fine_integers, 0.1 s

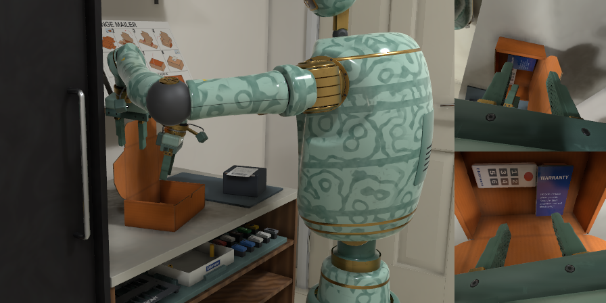R 559 2 131, 20 9 -98, -31 95 2, 56. L 534 217 261, 10 -23 -97, 99 10 8, 46. Base. Camera -242 1448 544, 38 -90 -21, -92 -39 1
55888,200,13057,-4632,28918,839,5605,53445,21722,26135,19591,21417,-1550,4599,0,0,0

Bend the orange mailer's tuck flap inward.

54551,-5615,14206,-8526,28127,1998,4905,55066,20187,27654,19288,21038,-2536,5196,-2,8,4
